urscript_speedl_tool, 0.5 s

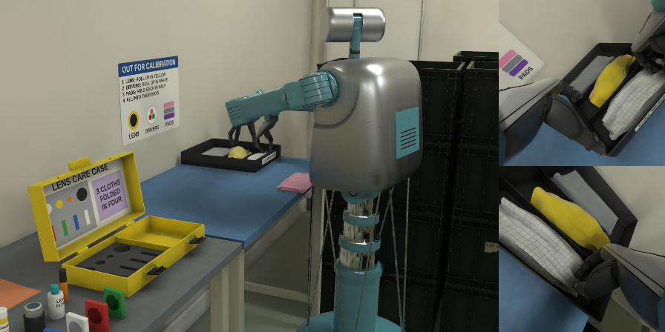R 87 607 2514, 33 93 -14, -85 36 37, 6, tips 16 38 123, 21 58 124, 4 61 125. L -15 528 2324, 6 99 8, 81 0 -58, 96, tips 16 10 124, 21 -101 126, 4 -104 126. Base. Camera 1462, 0 26 97, 100 -1 0

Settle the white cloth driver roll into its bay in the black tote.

speedl(in_tool([-0.001, -0.003, 0.001, -0.08, 0.01, 0.00]), a=5) # right
rq_move(241) # right
set_thumb([0.000, 0.002, 0.002]) # right
set_index([0.000, -0.002, 0.001]) # right
set_middle([0.000, -0.003, 0.002]) # right
speedl(in_tool([0.000, 0.000, 0.000, 0.00, 0.00, 0.00]), a=5) # left
rq_move(0) # left
set_thumb([0.000, 0.000, 0.000]) # left
set_index([0.000, 0.000, 0.000]) # left
set_middle([0.000, 0.000, 0.000]) # left
set_base([0.000, 0.000, 0.000])
